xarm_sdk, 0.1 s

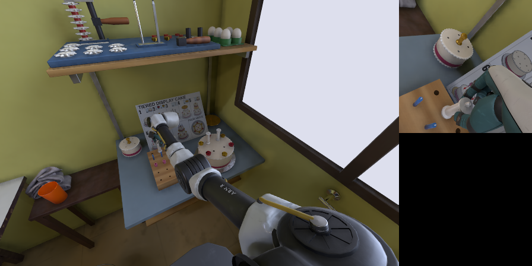R 698 -165 112, 1 1 -100, 91 42 1, 7, tips 15 29 125, 16 58 126, 7 44 74, -10 40 66, -21 39 59. Base. Head -32 40. Camera 66 -48 699, 65 -40 -65, -53 -85 0
arm.set_servo_cartesian([698.5, -165.4, 111.9, 179.3, -0.3, 115.1])
arm.set_gripper_position(65)
arm.move_thumb(14.9, 28.7, 124.5)
arm.move_index(15.7, 58.1, 126.1)
arm.move_middle(6.6, 43.9, 73.8)
arm.move_ring(-9.7, 40.1, 65.9)
arm.move_little(-21.3, 38.5, 59.3)
base.move(0.0, 0.0, 0.0)
head.move(-32.0, 40.1)

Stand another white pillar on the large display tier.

arm.set_servo_cartesian([698.2, -165.5, 112.6, 179.3, -0.3, 115.1])
arm.set_gripper_position(0)
arm.move_thumb(17.0, 45.9, 119.1)
arm.move_index(18.8, 42.1, 119.2)
arm.move_middle(6.6, 43.9, 71.3)
arm.move_ring(-9.7, 40.1, 63.4)
arm.move_little(-20.3, 38.6, 56.2)
base.move(0.1, 0.0, 0.0)
